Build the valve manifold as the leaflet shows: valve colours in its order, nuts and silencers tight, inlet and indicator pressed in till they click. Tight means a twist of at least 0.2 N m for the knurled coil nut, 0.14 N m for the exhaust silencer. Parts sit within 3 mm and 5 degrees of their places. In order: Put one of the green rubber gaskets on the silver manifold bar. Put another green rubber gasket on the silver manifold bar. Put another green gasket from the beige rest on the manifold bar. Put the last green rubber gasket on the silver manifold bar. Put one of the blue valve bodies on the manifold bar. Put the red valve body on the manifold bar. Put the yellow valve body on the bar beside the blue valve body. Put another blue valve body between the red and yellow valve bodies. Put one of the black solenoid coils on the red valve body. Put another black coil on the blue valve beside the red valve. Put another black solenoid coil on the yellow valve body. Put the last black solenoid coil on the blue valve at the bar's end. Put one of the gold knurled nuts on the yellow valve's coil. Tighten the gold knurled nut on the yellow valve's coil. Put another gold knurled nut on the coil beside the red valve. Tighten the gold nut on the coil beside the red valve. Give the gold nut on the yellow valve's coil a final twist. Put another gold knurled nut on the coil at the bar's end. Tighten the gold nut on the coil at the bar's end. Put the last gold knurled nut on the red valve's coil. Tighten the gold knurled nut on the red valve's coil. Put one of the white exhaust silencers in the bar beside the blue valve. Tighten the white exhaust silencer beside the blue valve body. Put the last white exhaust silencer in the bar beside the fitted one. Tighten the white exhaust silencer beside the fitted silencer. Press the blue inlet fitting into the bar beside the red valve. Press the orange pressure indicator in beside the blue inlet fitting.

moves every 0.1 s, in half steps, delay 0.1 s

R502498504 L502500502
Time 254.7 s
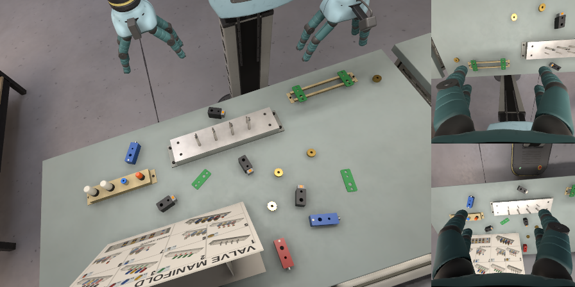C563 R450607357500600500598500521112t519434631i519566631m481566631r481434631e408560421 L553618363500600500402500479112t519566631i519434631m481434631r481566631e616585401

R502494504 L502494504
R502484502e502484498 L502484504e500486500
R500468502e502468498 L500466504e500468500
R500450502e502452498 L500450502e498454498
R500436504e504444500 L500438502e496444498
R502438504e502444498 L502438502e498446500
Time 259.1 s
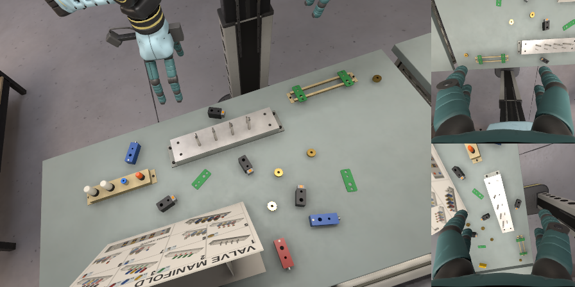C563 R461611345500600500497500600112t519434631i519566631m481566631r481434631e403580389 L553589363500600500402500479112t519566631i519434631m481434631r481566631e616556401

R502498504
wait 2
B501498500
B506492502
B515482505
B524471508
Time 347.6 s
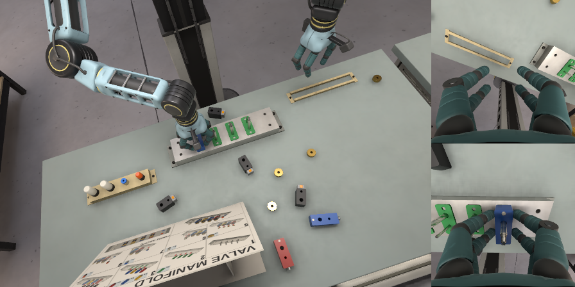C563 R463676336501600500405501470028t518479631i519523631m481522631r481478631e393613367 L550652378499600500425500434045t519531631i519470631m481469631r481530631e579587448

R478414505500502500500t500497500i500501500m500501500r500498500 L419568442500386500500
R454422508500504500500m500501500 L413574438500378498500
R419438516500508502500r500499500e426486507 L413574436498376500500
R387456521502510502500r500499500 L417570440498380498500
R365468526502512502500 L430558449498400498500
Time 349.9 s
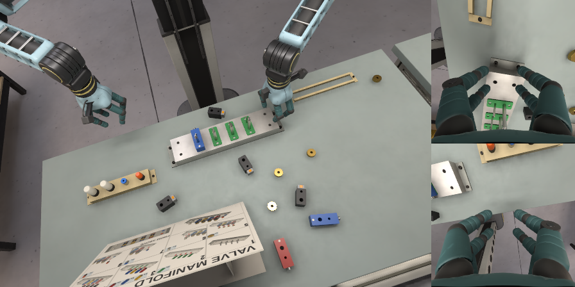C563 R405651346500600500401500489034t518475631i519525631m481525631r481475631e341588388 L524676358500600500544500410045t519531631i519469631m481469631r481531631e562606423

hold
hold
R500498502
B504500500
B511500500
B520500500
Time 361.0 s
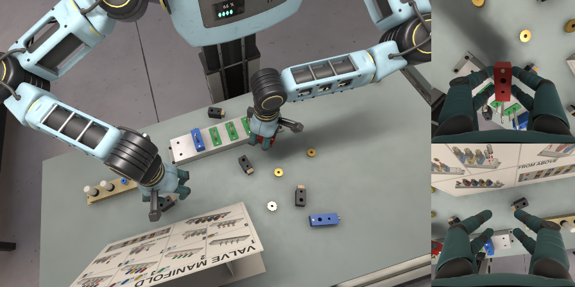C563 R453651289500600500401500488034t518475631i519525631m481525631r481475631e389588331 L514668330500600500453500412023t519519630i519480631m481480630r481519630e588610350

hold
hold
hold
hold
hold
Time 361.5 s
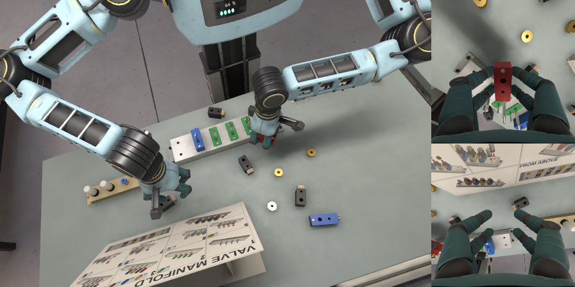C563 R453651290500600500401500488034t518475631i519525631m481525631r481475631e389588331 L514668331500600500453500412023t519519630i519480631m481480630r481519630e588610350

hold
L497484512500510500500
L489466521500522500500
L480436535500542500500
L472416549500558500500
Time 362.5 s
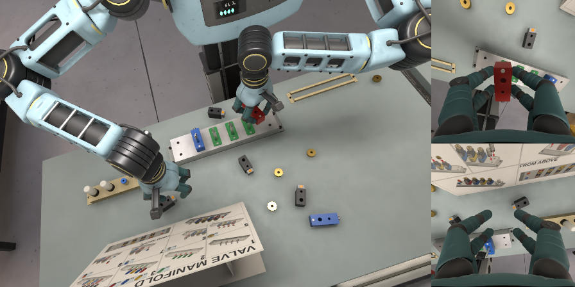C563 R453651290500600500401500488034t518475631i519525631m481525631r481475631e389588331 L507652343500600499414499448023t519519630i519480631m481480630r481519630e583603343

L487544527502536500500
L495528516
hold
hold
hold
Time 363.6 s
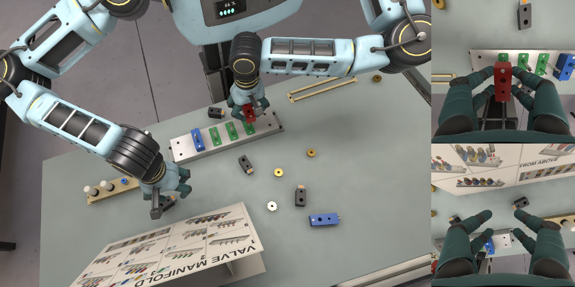C563 R453651290500600500401500488034t518475631i519525631m481525631r481475631e389588331 L503660348500600500404500472023t519519630i519480631m481480630r481519630e579605343

L502514502
L500512504
L502514504
L502514504
L502514502
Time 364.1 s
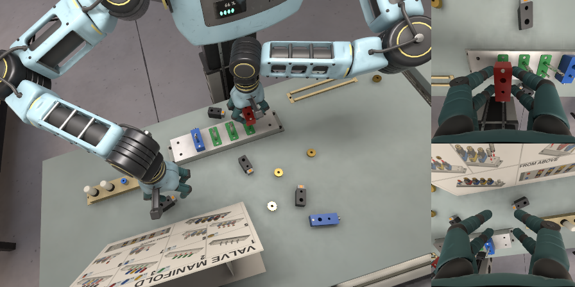C563 R453651290500600500401500488034t518475631i519525631m481525631r481475631e389588331 L503663348500600500404500472023t519519630i519480631m481480630r481519630e579606343

L500512502
L500512502
L500512502
L502514502
L502514502t500492498i500516494m500515495
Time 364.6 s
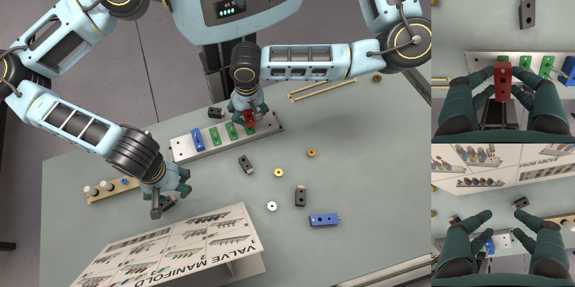C563 R453651290500600500401500488034t518475631i519525631m481525631r481475631e389588331 L503666348500600500404500472023t519519630i519480631m481480630r481519630e579607344

L502514502
L502512502
L500512502
L500512502
L500514502
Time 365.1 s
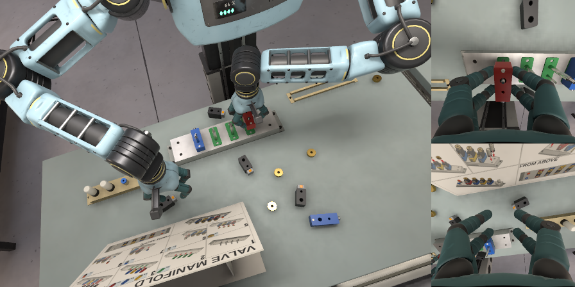C563 R453651290500600500401500488034t518475631i519525631m481525631r481475631e389588331 L503669348500600500404500472023t519519630i519480631m481480630r481519630e579608345

L502514502
L502514502
L502514502
L500514502
L500512502
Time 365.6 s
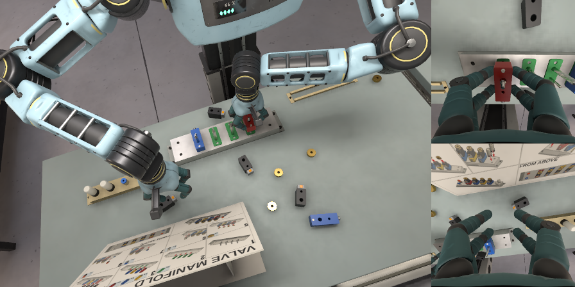C563 R453651290500600500401500488034t518475631i519525631m481525631r481475631e389588331 L503672348500600500404500472023t519519630i519480631m481480630r481519630e579609345

L500512502
L502512502
L502514502
L502514502
L500514502
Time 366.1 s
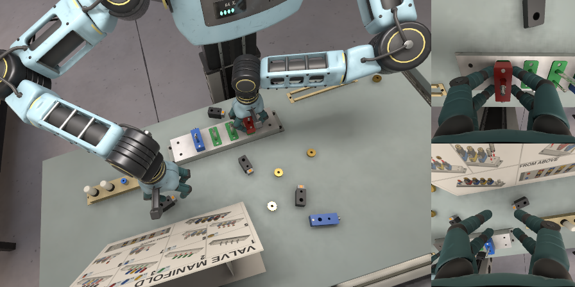C563 R453651290500600500401500488034t518475631i519525631m481525631r481475631e389588331 L503675348500600500404500472023t519519631i519480631m481480630r481519630e579610346

L500512502
L500512502
L502510502
hold
hold
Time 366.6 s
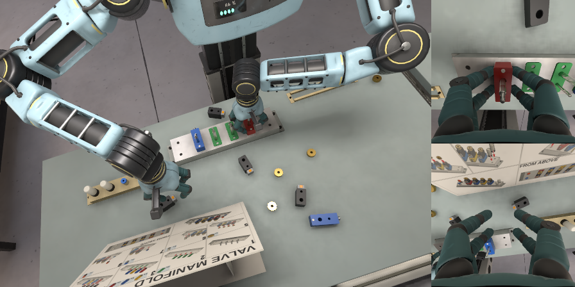C563 R453651290500600500401500488034t518475631i519525631m481525631r481475631e389588331 L503678348500600500404500472023t519519631i519480631m481480630r481519630e578611346

L500502502t500492498i500514495m500513496r500488496
L500498502t500497499i500506498m500506498r500494498
L502486502t500501500i500499500m500499500r500501500
L502470502t500503500i500498500m500497500r500503500
L502440502t500504500i500497500m500496500r500504500
L504418500500498500500i500497500
L519412487500486500500t500502500
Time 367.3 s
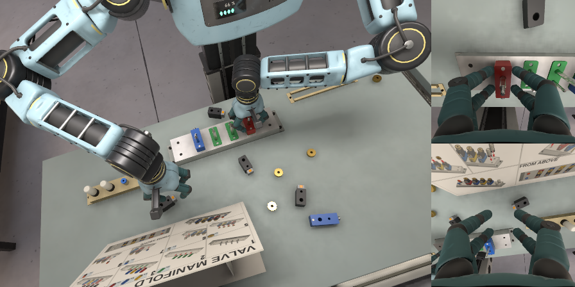C563 R453651290500600500401500488034t518475631i519525631m481525631r481475631e389588331 L503674348500600500404500472028t519522631i519478631m481477630r481522631e579609345

L541422468500472500500t500502500i500498500r500502500
L574440443500452500500
L603456425500436500500
L629466420500426500500m500499500
L645472424500422500500
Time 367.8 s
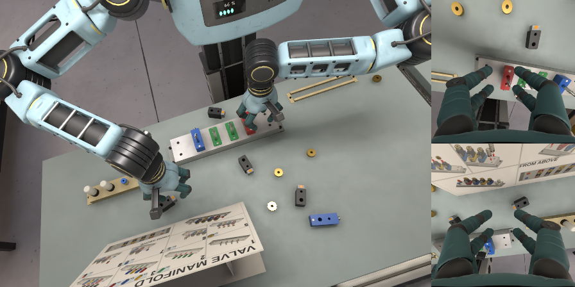C563 R453651290500600500401500488034t518475631i519525631m481525631r481475631e389588331 L513658339499600500413499451034t519525631i519475631m481475630r481525631e590603346

L655480435500420498500
L662490449500420498500
L663508465500420498500
L661522477500420498500
L656534487500420498500
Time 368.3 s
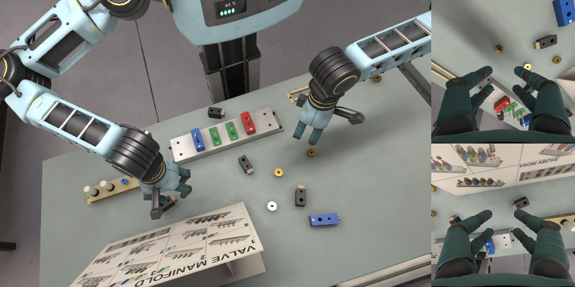C563 R453651290500600500401500488034t518475631i519525631m481525631r481475631e389588331 L545655325499600500455499411034t519525631i519475631m481475631r481525631e612597363

L652538489500420498500
L647540481500420498500
L645540468500422498500
L642540456500422498500
L642538450500422500500
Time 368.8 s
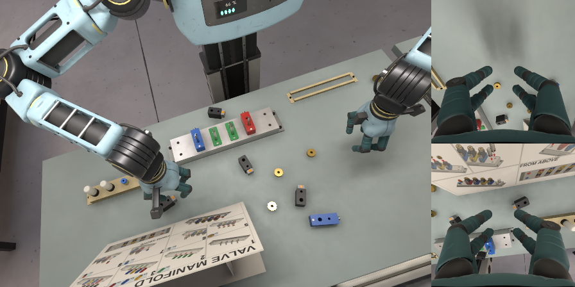C563 R454651290500600500401500488034t518475631i519525631m481525631r481475631e389588331 L577663321499600500512500401034t519525631i519475631m481475631r481525631e622594381

L642540450500420498500
L642540452498420498500
L642540452498420498500
L642538452498422498500
L640538452500422498500
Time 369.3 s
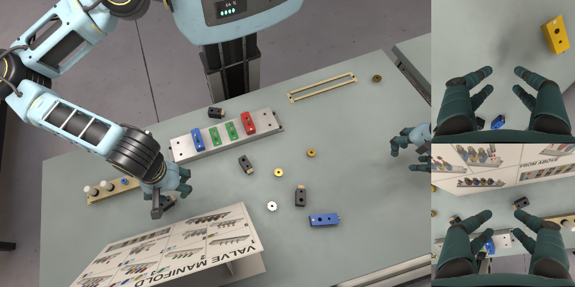C563 R454651290500600500401500488034t518475631i519525631m481525631r481475631e389588331 L607672309499600500565501424034t519525631i519475631m481475631r481525631e622595382

L632536452498426498500
L608530459498438498500
L579522470498454498500
L543512484498474496500
L518504493
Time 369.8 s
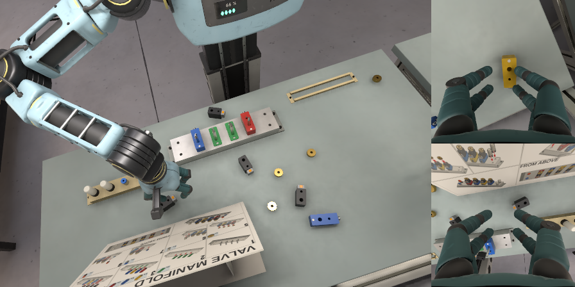C563 R454651290500600500401500488034t518475631i519525631m481525631r481475631e389588331 L634679300498600500594502465034t519525631i519475631m481475631r481525631e616599370

hold
L498498500500500498500
hold
hold
L494506506t500506500i500494500m500494500r500506500
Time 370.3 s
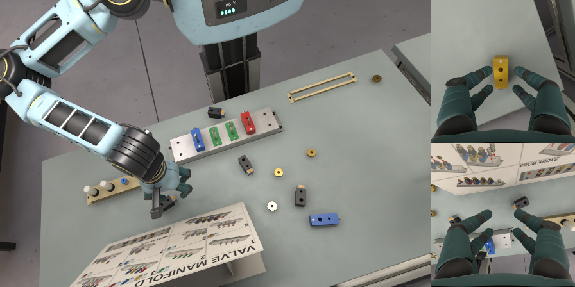C563 R454651290500600500401500488034t518475631i519525631m481525631r481475631e389588331 L636680299500600500595500470034t519525631i519475631m481475631r481525631e614599368

L492512510
L493520512
L496524508
L498528504
L498530502
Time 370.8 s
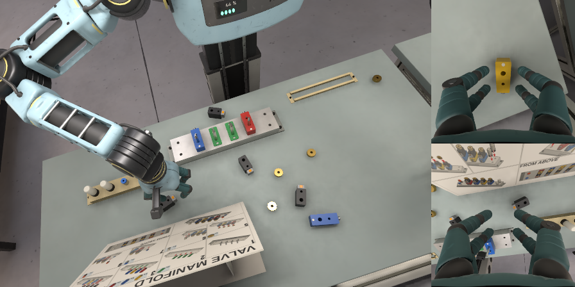C563 R454651290500600500401500488034t518475631i519525631m481525631r481475631e389588331 L635683300500600500595500470045t519531631i519470631m481469630r481530631e614601369

L498524502
L498516500
L500508502
hold
L498500502
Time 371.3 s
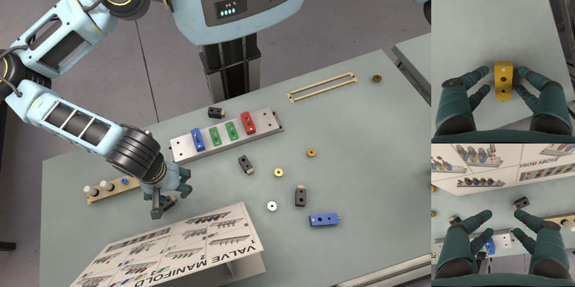C563 R454651290500600500401500488034t518475631i519525631m481525631r481475631e389588331 L635688300500600500595500470046t519531631i519469631m481469630r481531631e612603367

hold
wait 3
L498496502
hold
hold
L498498502
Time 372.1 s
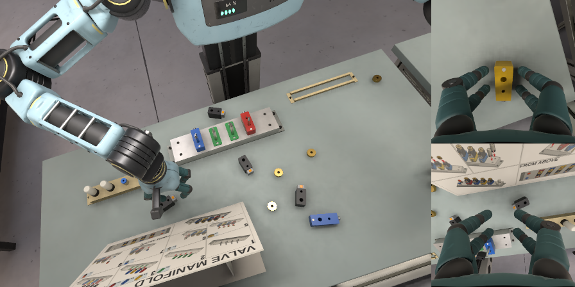C563 R454651290500600500401500488034t518475631i519525631m481525631r481475631e389588331 L635688300500600500595500470046t519531631i519469631m481469630r481531631e612603367

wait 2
Lt500489500i500511500m500511500r500489500
hold
Lt500489500i500512500m500511500r500489500
Lt500499500i500502500m500502500r500498500
Lt500496499i500507498m500506498r500493498
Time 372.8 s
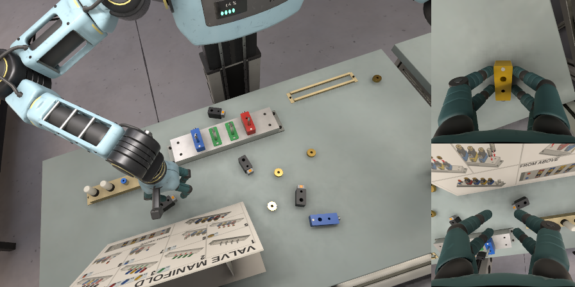C563 R454651290500600500401500488034t518475631i519525631m481525631r481475631e389588331 L635688300500600500595500470026t519521631i519479631m481479631r481521631e612603367

Lt500492497i500513495m500512496r500487496
Lt500490496i500515494m500514495r500485494
Lt500491497r500486495
L498494504i500514495
L496486504500502500500
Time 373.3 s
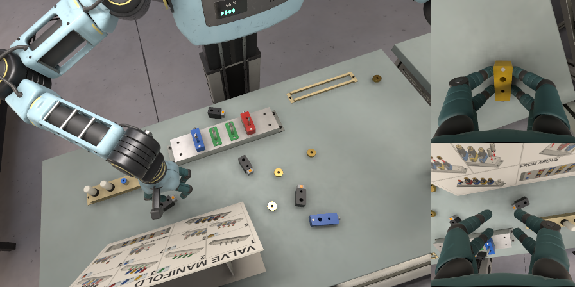C563 R454651290500600500401500488034t518475631i519525631m481525631r481475631e389588331 L635688300500600500595500470023t519519630i519480630m481480630r481519630e612603367

L482470509500510500500
L461448514500522500500
L431428523500538500500
L403416532500554500500
L386412537500566500500
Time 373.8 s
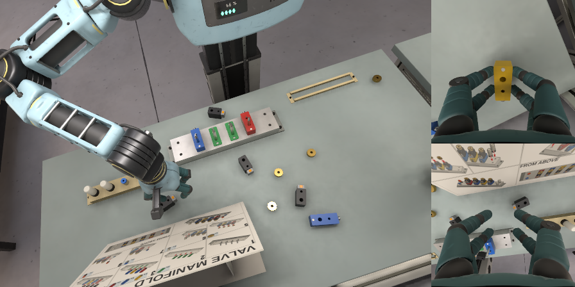C563 R454651290500600500401500488034t518475631i519525631m481525631r481475631e389588331 L628679302501600500590499456023t519519630i519480630m481480630r481519630e617599373

L376414542500570502500
L372424542502572502500
L368442542502572502500
L362464544502572502500e502490498
L356488546502572502500
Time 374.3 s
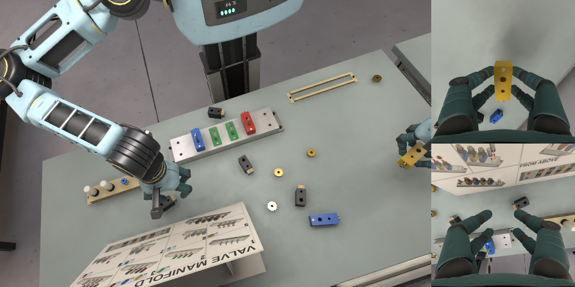C563 R454651290500600500401500488034t518475631i519525631m481525631r481475631e389588331 L602663310501600499557498418023t519519630i519480630m481480630r481519630e623593383

L352504549502572502500
L350512549502572502500
L348514549502572502500
L348512547502572502500
L350514547502572502500
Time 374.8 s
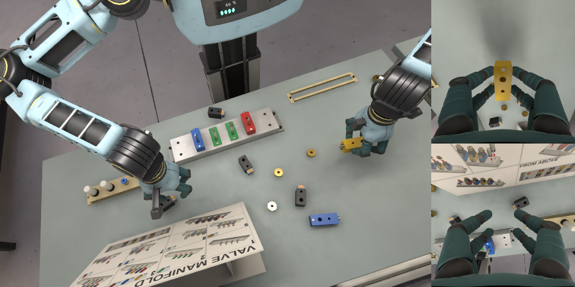C563 R454651290500600500401500488034t518475631i519525631m481525631r481475631e389588331 L570664320501600499508499400023t519519630i519480630m481480630r481519630e621596378

L350514547502572502500
L352514547500572502500e437532423
L354512545500570502500
L372510542500562502500
L400508536500548502500
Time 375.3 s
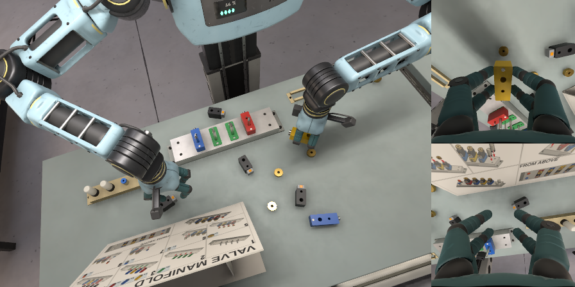C563 R453651290500600500401500488034t518475631i519525631m481525631r481475631e389588331 L539667330501600500456500410023t519519630i519480630m481480630r481519630e609603363

L435504527500532502500
L467502515
hold
hold
hold
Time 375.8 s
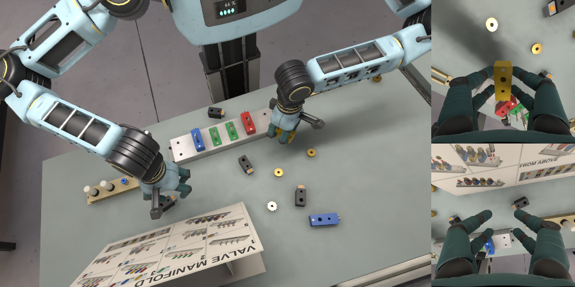C563 R453651290500600500401500488034t518475631i519525631m481525631r481475631e389588331 L527668334500600500440500420023t519519630i519480630m481480630r481519630e600607356

hold
hold
L502498504
L504500504
hold
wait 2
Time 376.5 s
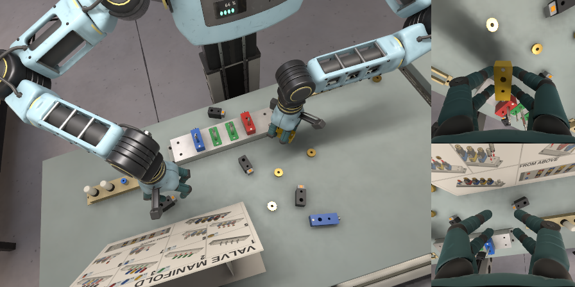C563 R453651290500600500401500488034t518475631i519525631m481525631r481475631e389588331 L528668334500600500441500420023t519519630i519480630m481480630r481519630e600607356

hold
B500496500
B500485500
B499472500
B499465500
B499466499
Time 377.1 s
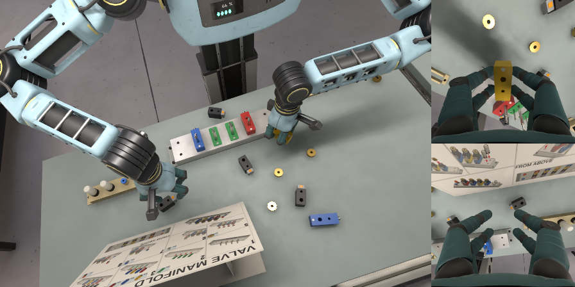C563 R450650289499600499401499488034t518475631i519525631m481525631r481475631e384588330 L524668333499600500441499420023t519519630i519480630m481480630r481519630e595607355

B500476499
hold
hold
hold
hold
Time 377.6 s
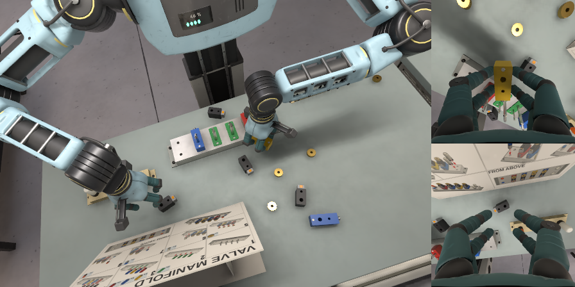C563 R438651285500600500401500489034t518475631i519525631m481525631r481475631e375588327 L512668329500600500440500420023t519519630i519480630m481480630r481519630e586606353

hold
hold
hold
hold
hold
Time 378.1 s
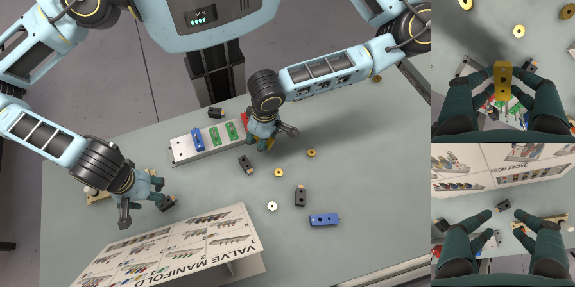C563 R438651285500600500401500489034t518475631i519525631m481525631r481475631e374588327 L512668329500600500440500420023t519519630i519480630m481480630r481519630e586607352

hold
hold
hold
L488482507500508500500
L474462511500518500500
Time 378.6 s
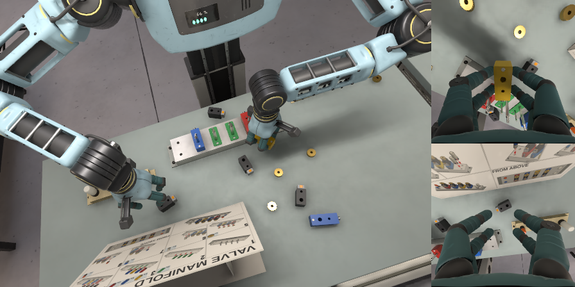C563 R439651286500600500401500489034t518475631i519525631m481525631r481475631e374588327 L513668329500600500440500420023t519519630i519480630m481480630r481519630e586607352

L449436518500534500500
L425424525500548500500
L401438532500556500500
L384462537500560500500
L374494542500558500500
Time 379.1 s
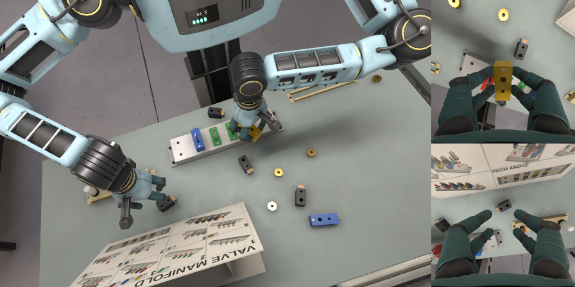C563 R439651286500600500401500489034t518475631i519525631m481525631r481475631e374588327 L501657333500600500422500437023t519519630i519480630m481480630r481519630e577604344

L376510542500554500500
L401520534500542500500
L433518525500530502500
L467512513
hold
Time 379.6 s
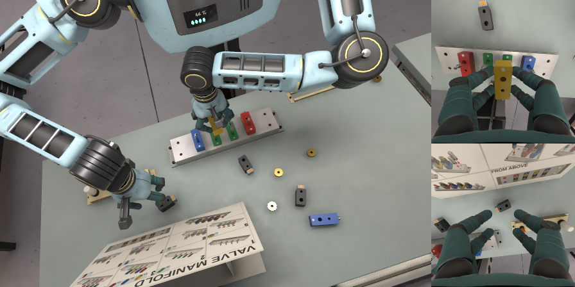C563 R438651286500600500401500489034t518475631i519525631m481525631r481475631e375588327 L478658340501600501405501469023t519519630i519480630m481480630r481519630e554605336

hold
hold
hold
hold
L502504502502500502500
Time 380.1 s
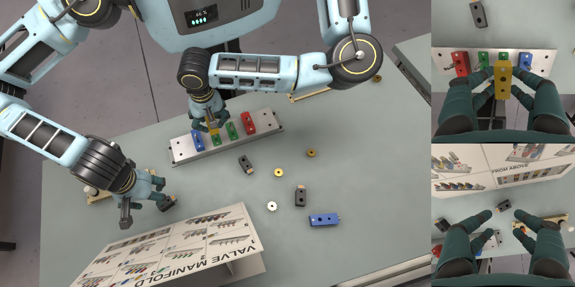C563 R439651286500600500401500489034t518475631i519525631m481525631r481475631e375588327 L476659341500600501404500471023t519519630i519480630m481480630r481519630e552605336

L502508500506502504500
L502512500
L500512502
L500512502
L500512502
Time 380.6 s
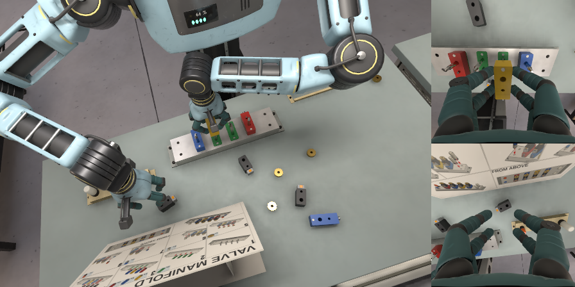C563 R439651286500600500401500489034t518475631i519525631m481525631r481475631e375588327 L476661340499600503404500472023t519519630i519480630m481480630r481519630e553606337

L502512502
L502514504
L502514504
L502514504
L502512502
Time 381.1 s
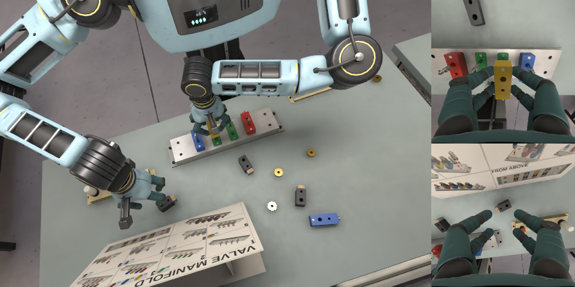C563 R438651286500600500401500489034t518475631i519525631m481525631r481475631e375588327 L476664341499600503404500472023t519519630i519480630m481480630r481519630e553607337

L500514502t500493498m500514495
L500514504
L500514504
L502512504500500500500
L500512504
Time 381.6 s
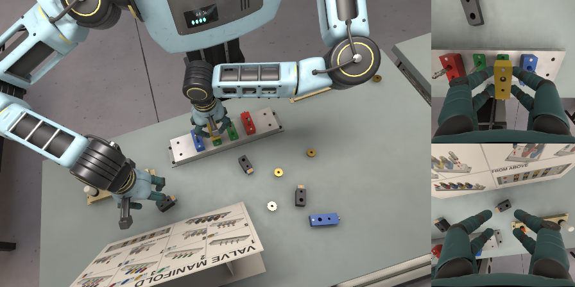C563 R438651286500600500401500489034t518475631i519525631m481525631r481475631e375588327 L476667340499600503404500472023t519519630i519480630m481480630r481519630e553608338

L500512504
L500514504
L502514504
L502514504
L500512504
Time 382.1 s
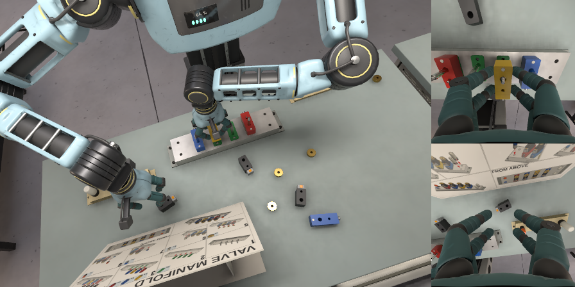C563 R438651286500600500401500489034t518475631i519525631m481525631r481475631e374588327 L476670340499600503404500472023t519519630i519480630m481480630r481519630e553609338

L500512504
L500514504
L502514504
L500514504
L500512504
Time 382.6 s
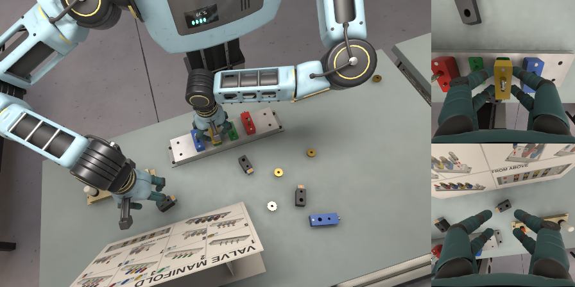C563 R438651286500600500401500489034t518475631i519525631m481525631r481475631e375588327 L476673340499600503404500472023t519520630i519480630m481480630r481519630e553610339

L500512504
L502514504
L502514504
L500514504
L500512504
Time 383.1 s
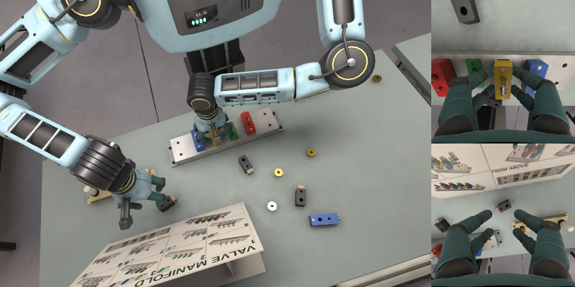C563 R438651286500600500401500489034t518475631i519525631m481525631r481475631e374588327 L476676340499600503404500472023t519520630i519480630m481480630r481519630e553611339

L500510504
hold
hold
L500498502
hold
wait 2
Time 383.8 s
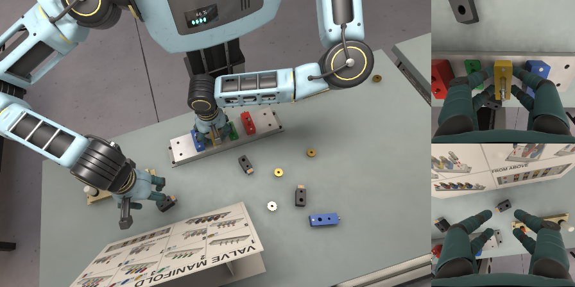C563 R438651286500600500401500489034t518475631i519525631m481525631r481475631e375588327 L476677340499600504404500472023t519520630i519480630m481480630r481519630e552611340

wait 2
L500498504t500496499i500508498m500508498r500493498
L500496504t500499500i500501500m500501500r500499500
L500484504t500502500i500498500m500498500r500502500
L502468504t500503500i500497500m500497500r500503500
L502440504
L506420500500502500500
L519412485500512500500t500502500i500498500m500499500r500502500
